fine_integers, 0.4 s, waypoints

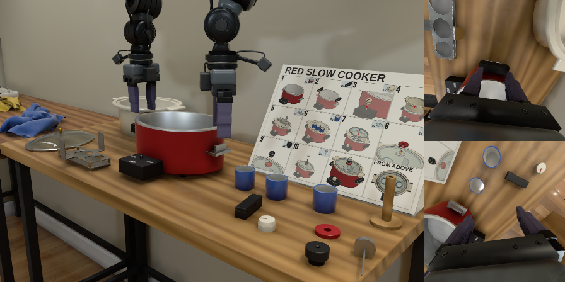R 269 -372 160, 0 0 -100, -64 -76 0, 94. L 338 13 141, 1 0 -100, 100 6 1, 50. Base. Camera -361 -991 369, 67 69 -26, 72 -70 0
26904,-37173,16050,-29468,10767,14,9400,33770,1343,14102,21563,22833,113,4954,0,0,0

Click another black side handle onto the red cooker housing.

25377,-45530,11767,-25478,18419,50,9400,33774,1377,14106,21549,22853,112,4954,17,21,2
